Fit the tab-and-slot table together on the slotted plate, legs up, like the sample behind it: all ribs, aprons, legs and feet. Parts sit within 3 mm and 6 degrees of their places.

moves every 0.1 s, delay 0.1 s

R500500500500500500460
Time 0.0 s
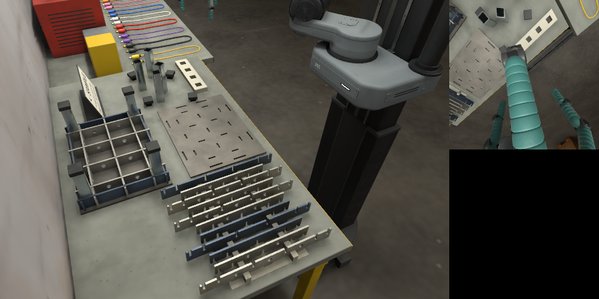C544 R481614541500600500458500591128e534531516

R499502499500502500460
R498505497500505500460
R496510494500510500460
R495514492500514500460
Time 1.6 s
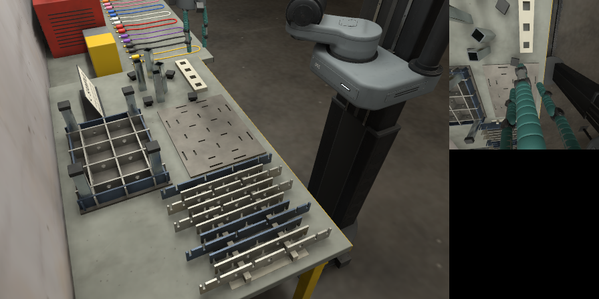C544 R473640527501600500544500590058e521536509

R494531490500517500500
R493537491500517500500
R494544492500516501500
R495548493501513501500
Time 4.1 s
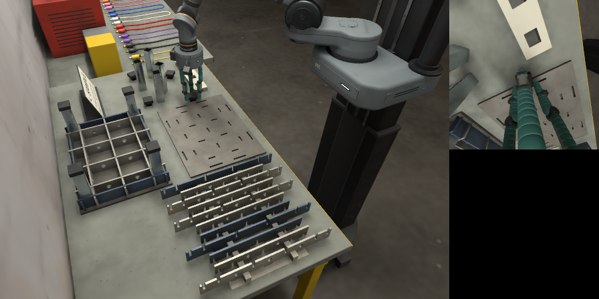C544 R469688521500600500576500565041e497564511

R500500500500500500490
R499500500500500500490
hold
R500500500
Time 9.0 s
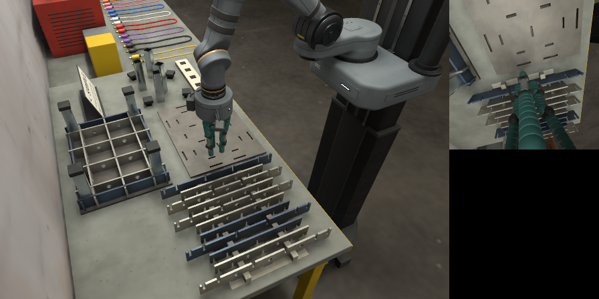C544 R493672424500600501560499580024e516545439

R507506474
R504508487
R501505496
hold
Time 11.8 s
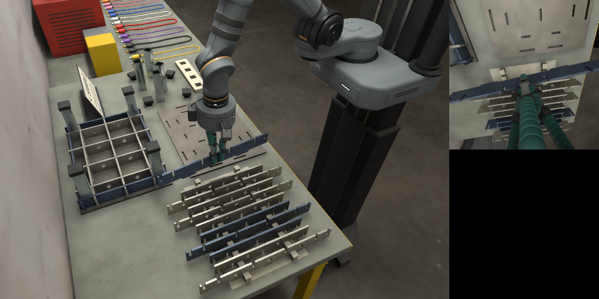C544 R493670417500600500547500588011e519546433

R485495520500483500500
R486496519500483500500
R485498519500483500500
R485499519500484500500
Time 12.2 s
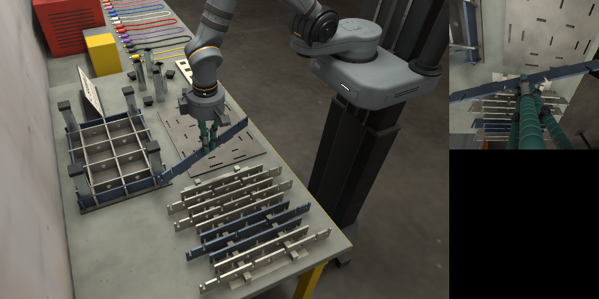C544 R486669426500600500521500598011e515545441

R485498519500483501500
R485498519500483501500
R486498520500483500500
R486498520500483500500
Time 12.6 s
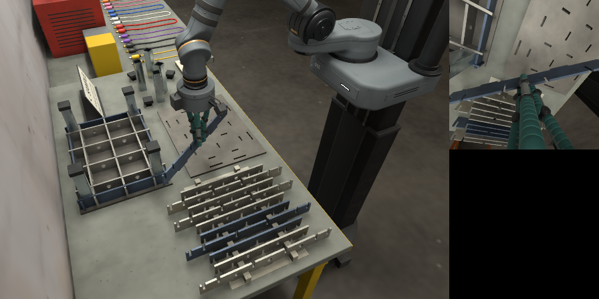C544 R480669435500600500494500600011e511546448

R485498519500483501500
R485498519500483500500
R485498519500483500500
R485499519500483501500
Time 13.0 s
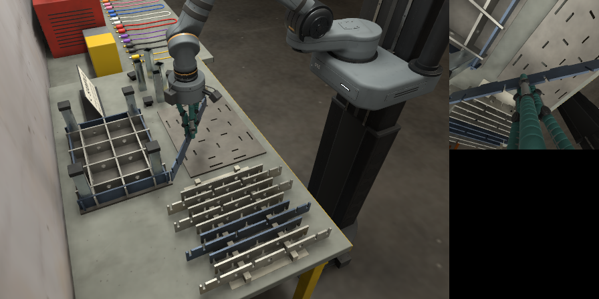C544 R473669443500600500467500595011e507548455

R486499519500483501500
R486498519500483500500
R485499519500483500500
R485501519500483501500
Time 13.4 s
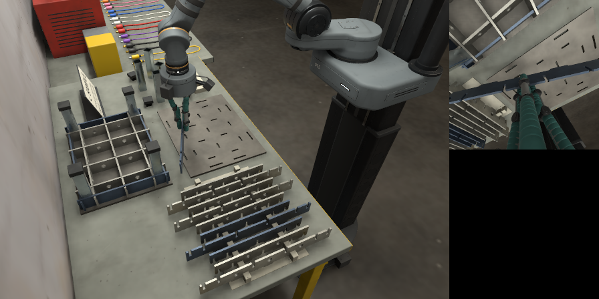C544 R467669452500600500443500582011e504550462

R486504519500483501500
R486508519501483500500
R488516516501486501500
R491523511500490501500
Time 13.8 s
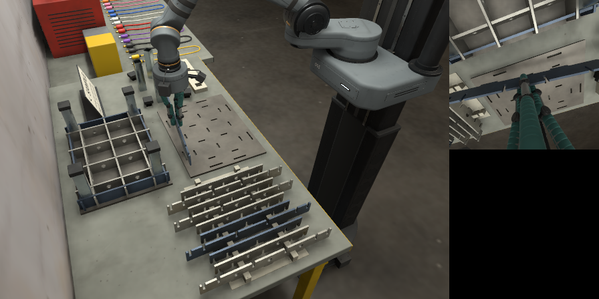C544 R460673460500600500423500564011e500554468

R496521506500495501500
R499514502
R500506500
R501500499500500500500
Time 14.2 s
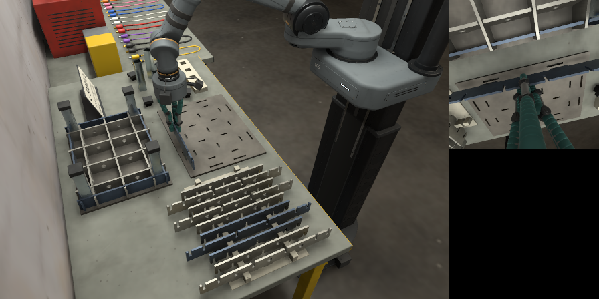C544 R459682462500600500419499559011e495561469

hold
hold
R500503500499500500500
R500507500
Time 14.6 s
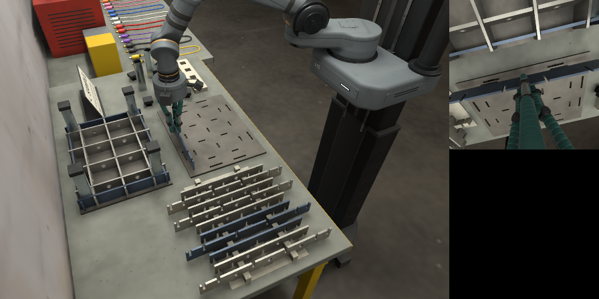C544 R458682462499600500419499559011e495562469

R500506500
R500504500
R500503500
R500503500
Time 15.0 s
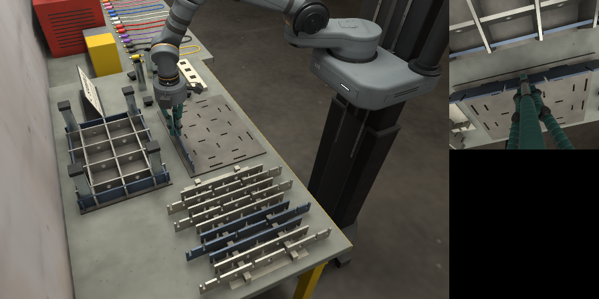C544 R458686462500600500419500559011e494564469

R500503500
R500502500
R500500500
hold
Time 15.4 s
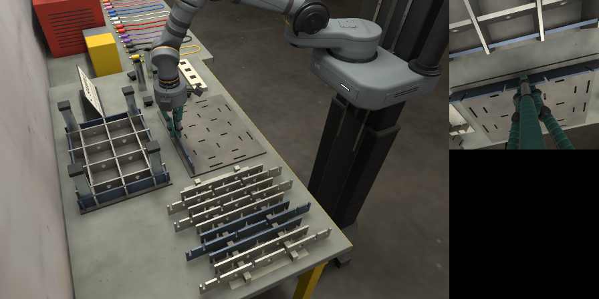C544 R458687462500600500419500558011e493566469

hold
R501500500500499500513
hold
hold
hold
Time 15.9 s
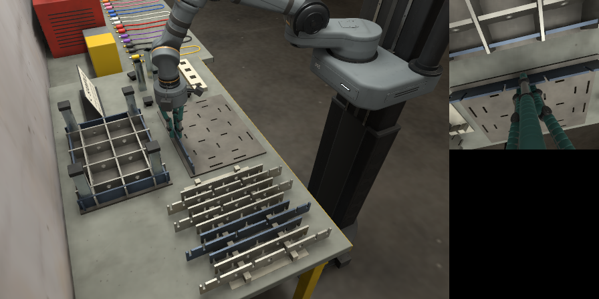C544 R458687462499600500418500558018e493566469

hold
hold
R500500500
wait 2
R500489500
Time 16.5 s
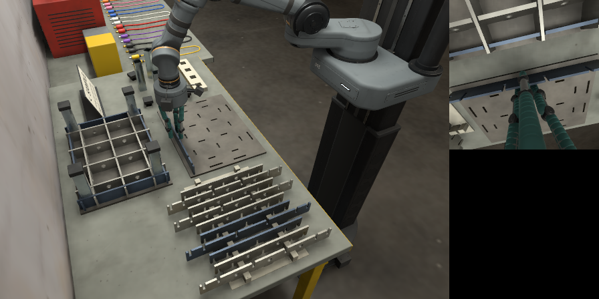C544 R458687462500600500418500558024e493566469

R501478499500501500500
R506471493500506500500
R512469485500511500500
R515477478500515500500
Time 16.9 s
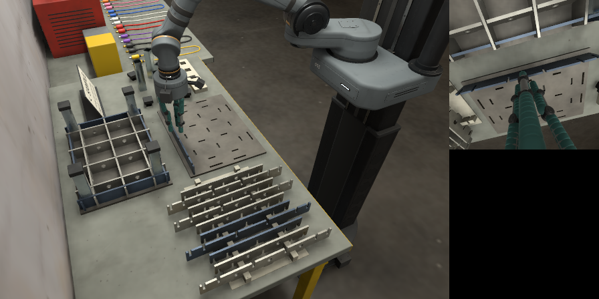C544 R460677460499600499422500563024e496559469

R517489475500518499500
R518497474500519499500
R518499474500519499500
R519499474500519499500
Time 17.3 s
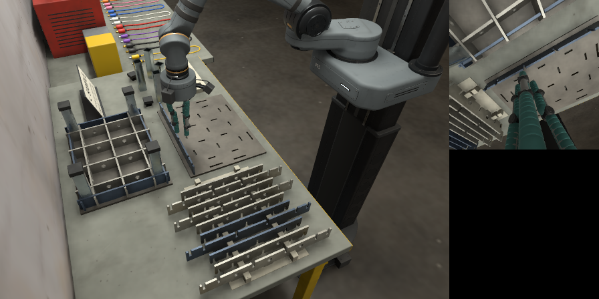C544 R468673449499600500442500582024e502552461

R519500474500519500500
R519500474500518500500
R518500474500518499500
R518500474500519499500
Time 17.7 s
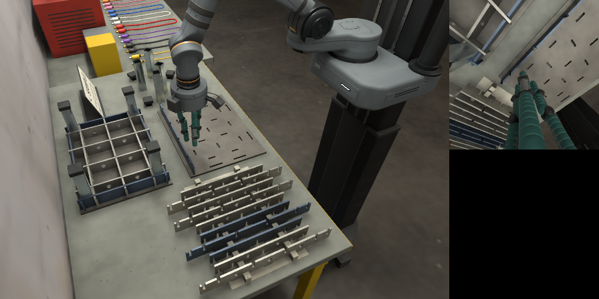C544 R476672437499600500468500595024e507550452

R518500475500519500500
R518500474500519500500
R519500474500519499500
R518500474500519500500
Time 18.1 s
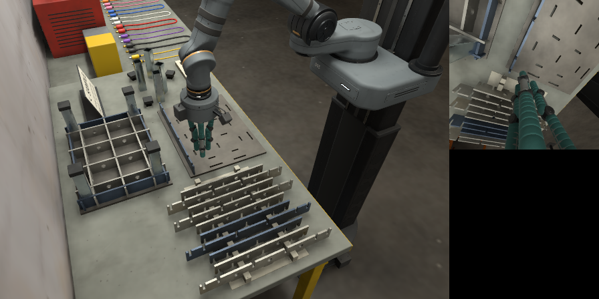C544 R484672426500600500497500600024e511549442

R518500474500519500500
R518500474500519500500
R519500475500519500500
R519500475500518500500
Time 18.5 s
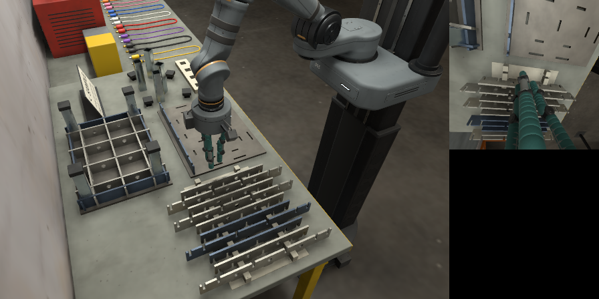C544 R492672414499600501526500596024e517548433

R518501474499518500500
R516502476499517499500
R515504479500515499500
R510506486500511500500
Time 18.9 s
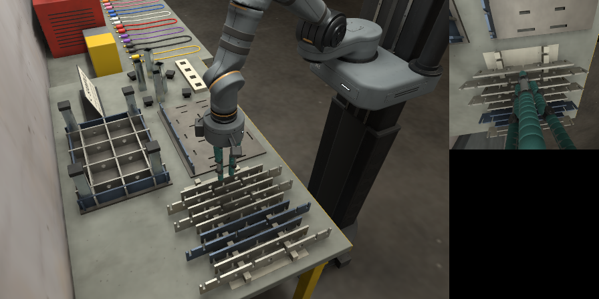C544 R500673403500600500551500586024e522548424

R506507492500506500500
R502505497
hold
hold
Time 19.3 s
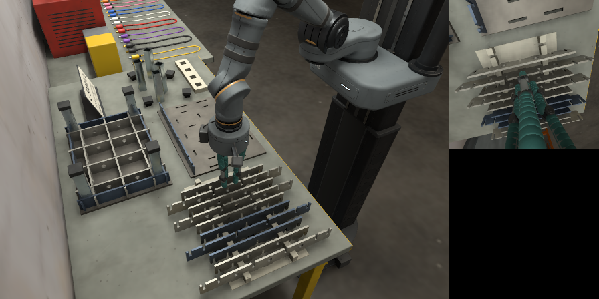C544 R502675400500600501558499581024e524550420

hold
R501507500499500501500
R501514500
R500519501
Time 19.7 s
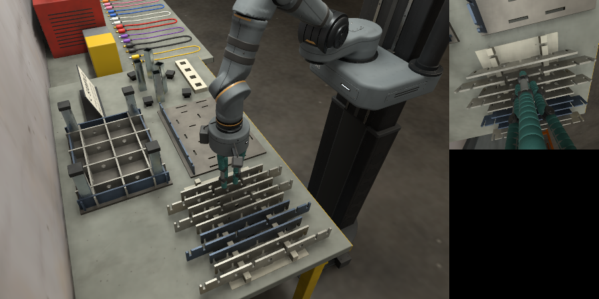C544 R502678400500600500558501581024e523551419

R499521500
R500517500
R500510500500500500476
R500505500
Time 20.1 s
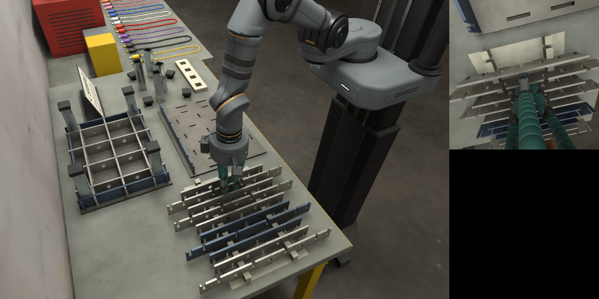C544 R502685400500600500558500581024e520557417

R500502500
hold
hold
R500490500
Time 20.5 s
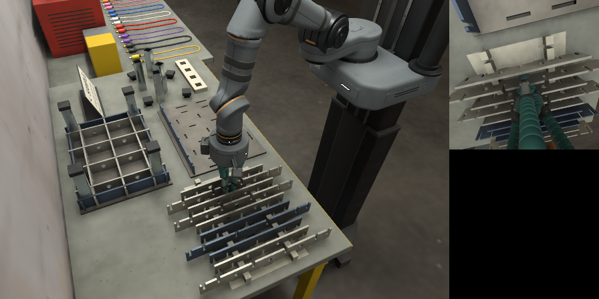C544 R502686400500600500558500581012e520558416

R500479500
R500470500
R500465502500499500500
R496470509500494500500
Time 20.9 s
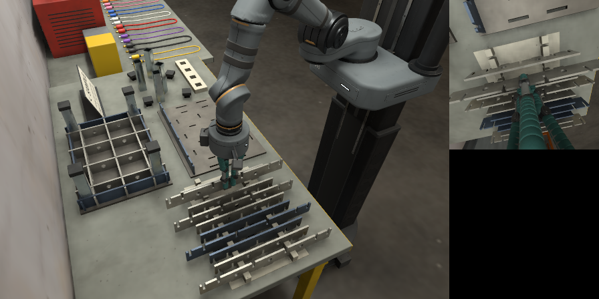C544 R502677400500600500558501582011e522552419

R491481517500489500500
R487489523500485500500
R486493525500483500500
R486496526500483500500
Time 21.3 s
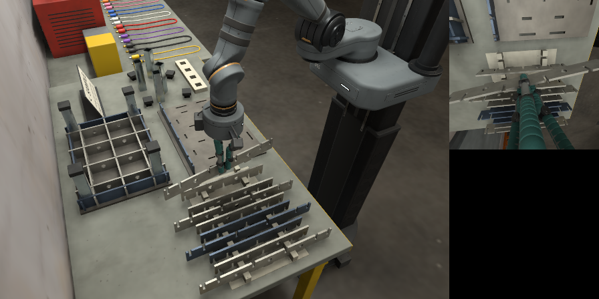C544 R498669408500600499541501591011e523546427

R486498526500483500500
R486498526501483500500
R486498527501483500500
R486498526500483500500
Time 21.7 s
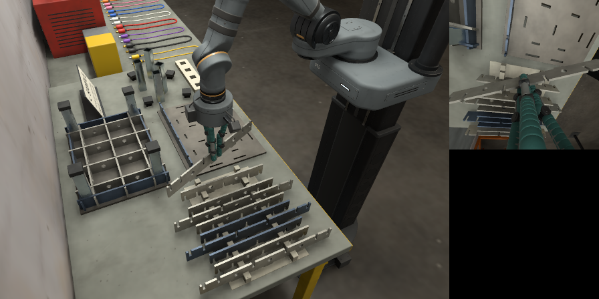C544 R491669420500600500514500599011e518545436

R486499526500483500500
R486499527500483501500
R486498526500483501500
R486498526500483500500
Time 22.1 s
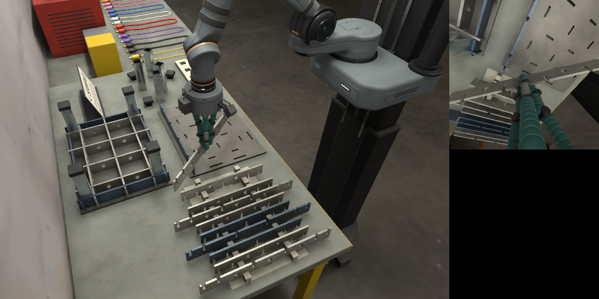C544 R485669432499600499487501599011e514545445

R486498526501483500500
R486498526500483501500
R486498527500482501500
R486498527500483500500
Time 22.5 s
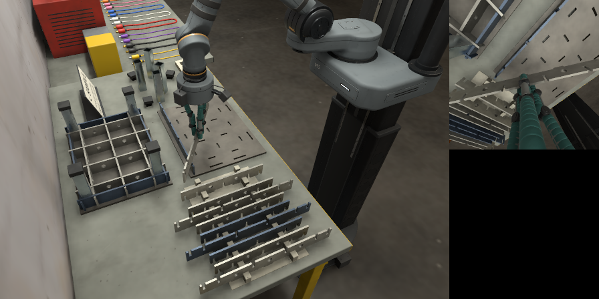C544 R479669443499600499460500592011e510545454

R486499526500483500500
R486500525500483501500
R487501526501483501500
R486504526501483500500
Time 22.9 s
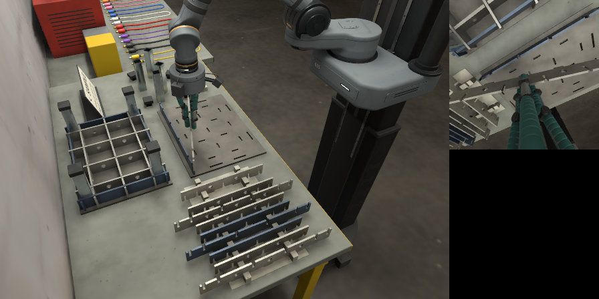C544 R472669455499600499437500578011e506547464

R486509526500483500500
R489518521500486501500
R493526514500491501500
R496523506500495501500
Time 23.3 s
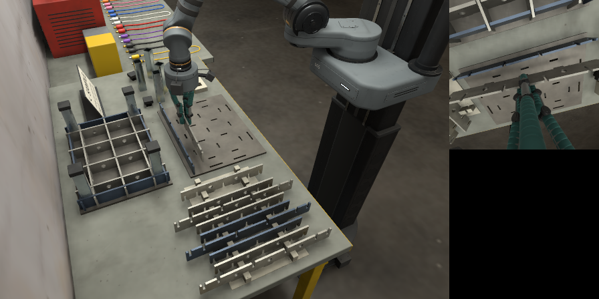C544 R467676465499600499421500561011e501552471

R499515502
R500506500
hold
hold
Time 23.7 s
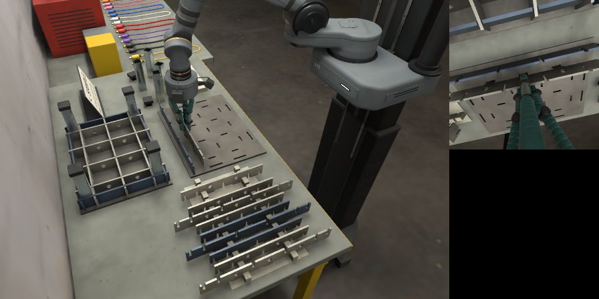C544 R466683466499600499419499558011e497558472

hold
R501501500
R501503500
R500503500
R500503500500499500500
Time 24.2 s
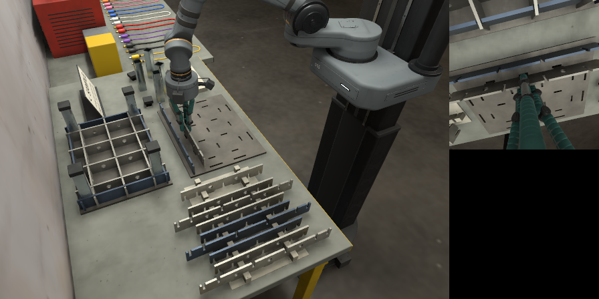C544 R467684466499600499419499559011e497559472

R500503500
R500503500500500500500
R500503500
R501503500
